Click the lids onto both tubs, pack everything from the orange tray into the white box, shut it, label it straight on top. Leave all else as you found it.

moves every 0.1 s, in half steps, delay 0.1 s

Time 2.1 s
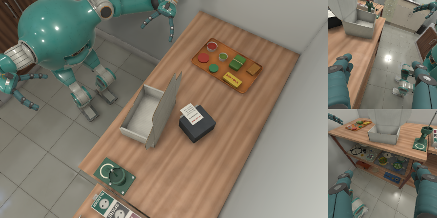C564 R363734381585553496494501400126t500425646i512574647m488574647e257751387 L484741467456551426411481540126t500575645i512426647m488426647e483770549

hold
B504499501
B514496503
B528492506
B542488509
B551486510
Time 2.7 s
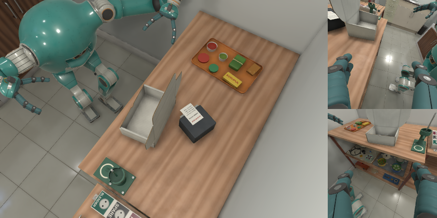C564 R368734374585553497496501400126t500425646i512574647m488574647e261751381 L488740462457551426410481539126t500575645i512426647m488426647e485770545

B556485511
B558484512
B555485512
B547487510
B537490508
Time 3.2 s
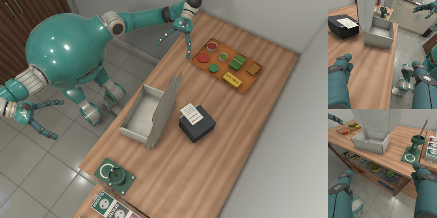C564 R389734347585553501500501400126t500425646i512574647m488574647e281751351 L505741440460551424408481535126t500575645i512426647m488426647e498770524

B525493505
B510497502
hold
hold
R499496501 L499496501 B501500500
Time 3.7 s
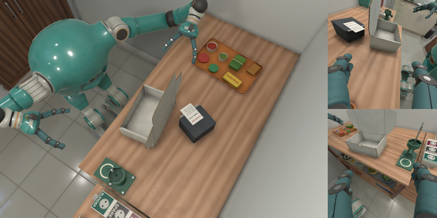C564 R395734340585553502501501400126t500425646i512574647m488574647e289751339 L509741435461551423408481534126t500575645i512426647m488426647e503770516

R501490499e511502488 L501490499e499490499
R501476499e519496482 L501476499e499476499
R499462501499500499500e519484482 L499462501e499464499
R496452502e519474482 L497452503e500456497
R500448500e519466482 L500448500499500499500e500450497
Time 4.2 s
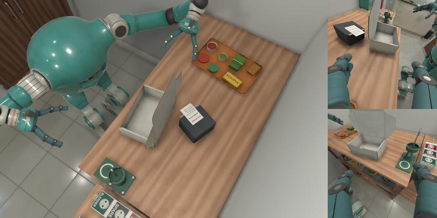C564 R395727340585553502501501400126t500425646i512574647m488574647e292750336 L509734434461551423408481534126t500575645i512426647m488426647e503765515

R501452499e513464488 L501454499e499454499
R500456500e511464491 L500456500e499454499
R500458500e508464494 L500458500e499456499
R500458500e508464494 L500458500e499456499
R500458500e507464495 L500460500e499458499
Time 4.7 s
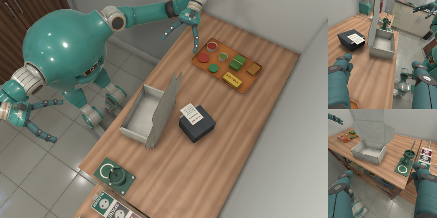C564 R395715340585553502502501400126t500425646i512574647m488574647e296740332 L510721434461551423408482535126t500575645i512426647m488426647e503752515

R500458500e507464495 L500458500e499458499
R500458500e508464494 L500458500e499456499
R500456500e508464494 L499458499e497454500
R500456500e507462495 L500456500e497454500
R500458500e508464497 L500458500e497456500
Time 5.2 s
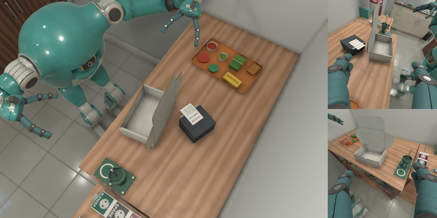C564 R395703340585553502502501400126t500425646i512574647m488574647e298730331 L509709434461551423408482535126t500575645i512426647m488426647e503740515

R501462499e510468495 L501464499e497458500
R500472497e508476497 L501472499501500501500e494466500
R500486497e511490496 L501486499e494478500
R501496499e512502495 L501498499
hold
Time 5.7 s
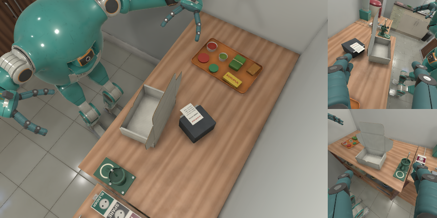C564 R395695340585553502502501400126t500425646i512574647m488574647e300723330 L510702434461551423408481534126t500575645i512426647m488426647e501730515

hold
hold
hold
L506510505507496498500t500493500i500507500m500507500
L516526512517492496500t500488500i500512500m500512500
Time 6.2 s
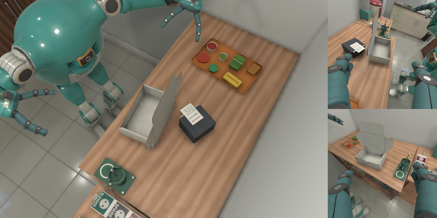C564 R395696340585553502502501400126t500425646i512574647m488574647e301724329 L510703434461551424408481534126t500575645i512426647m488426647e501730515

L529544518531488492500t500488500i500512500m500512500
L538558523540484490500t500490500i500511500m500511500e493452532
L541564526543480490500t500493500i500511500m500511500e488438540
L543566524543480490500t500495500i500511500m500511500e489438533
L543568524545480489500t500495500i500511500m500511500e498450511
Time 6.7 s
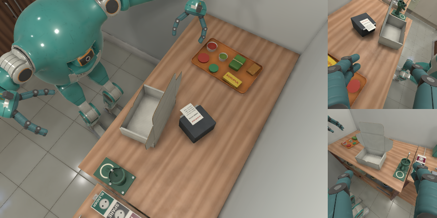C564 R395695340585553502502501400126t500425646i512574647m488574647e301724329 L519717440476576440403480514097t500559646i512444647m488444647e500721522

L543568524545480489500t500494500i500511500m500511500
L541566523545480489500t500493500i500504500m500504500
L544568523545480489500t500492500i500504500m500504500
L542566521545480489500t500491500i500504500m500504500e513478477
L541568520543480490500t500501500i500501500m500501500e515488471
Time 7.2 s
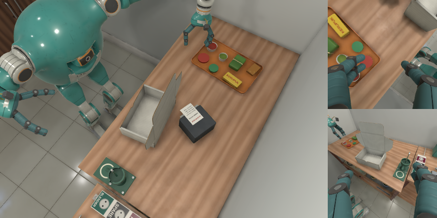C564 R395695340585553502502501400126t500425646i512574647m488574647e301724329 L532736447492596473401489489078t500550646i512455647m488455647e500711522

L537572519538484491500t500496500i500506500m500506500
L529570515531488492500t500500499i500502500m500502500e513514474
L516558509520492496500t500496500e505504488
L506536502t500496500
L501518501t500493499i500505499m500505499
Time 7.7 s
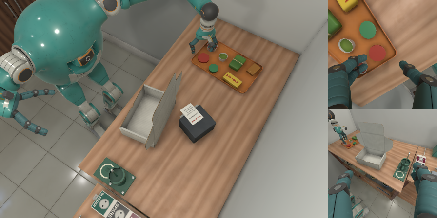C564 R395695340585553502502501400126t500425646i512574647m488574647e301723329 L539754452500600500403500475070t500546646i512459647m488459647e504711515

Lt500485498i500512498m500512498
Lt500499500i500499500m500499500
hold
Lt500507501
hold
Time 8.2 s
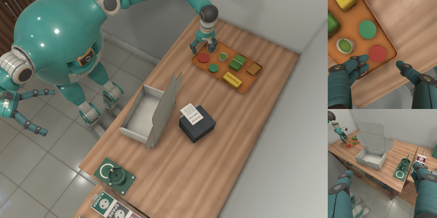C564 R395695340585553502502501400126t500425646i512574647m488574647e301724329 L540755452500600500403500475063t500540646i512461647m488461647e504711515

hold
L503504503500504500500
L506512505500512500500
L512520508500520500500
L518526510500526500500
L516522509500522500500
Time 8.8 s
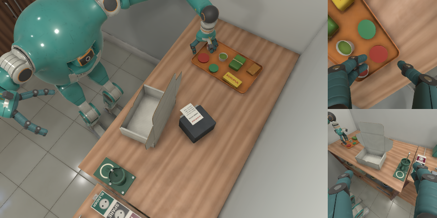C564 R395695340585553502502501400126t500425646i512574647m488574647e301724329 L541757453500600500401500483066t500542646i512459647m488459647e503712516

L510514506500516500500
L504506501
hold
L500500500
hold
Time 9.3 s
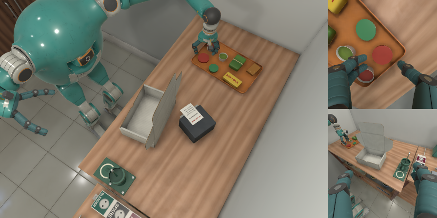C564 R395695340585553502502501400126t500425646i512574647m488574647e301724329 L543761454500600500400500496066t500542646i512459647m488459647e503713516

hold
L500508500
L500518500
L500530500
L500536500
L500532500
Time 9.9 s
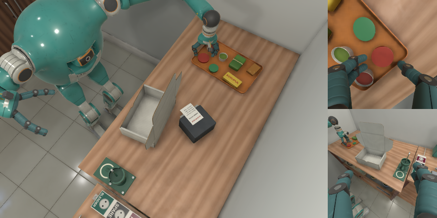C564 R395695340585553502502501400126t500425646i512574647m488574647e301724329 L543766454500600500400500496066t500542646i512459647m488459647e503714516

L500520500
L500510500
L500504500
hold
hold
hold
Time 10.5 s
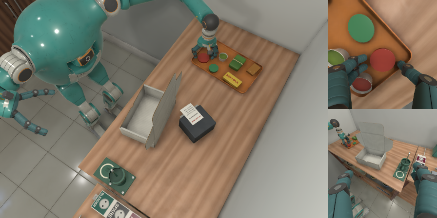C564 R395695340585553502502501400126t500425646i512574647m488574647e301724329 L544770454500600500400500496066t500542646i512459647m488459647e503716516

L500502500
L500506500
L499510501t500501500
L499510501
L500508500
L500500500
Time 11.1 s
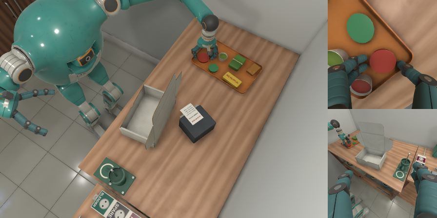C564 R395695340585553502502501400126t500425646i512574647m488574647e301724329 L543771454500600500400500496066t500542646i512459647m488459647e503716516

Lt500502500
Li500499500
hold
Lm500499500
Lt500502499
L499500499t500496500i500507500m500507500
L499498499500502500500t500490500i500510500m500510500
L499498499t500497500i500502500m500502500
Lt500496500i500502500m500502500
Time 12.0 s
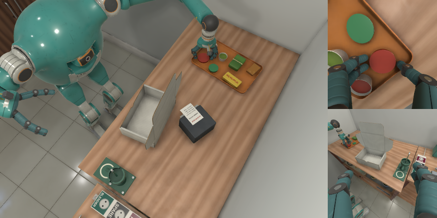C564 R395695340585553502502501400126t500425646i512574647m488574647e301724329 L543771454500600500400500496059t500539645i512463647m488463647e503716516

Lt500496500i500503500m500502500
hold
hold
L501502499
L501506499t500497499
L500508500
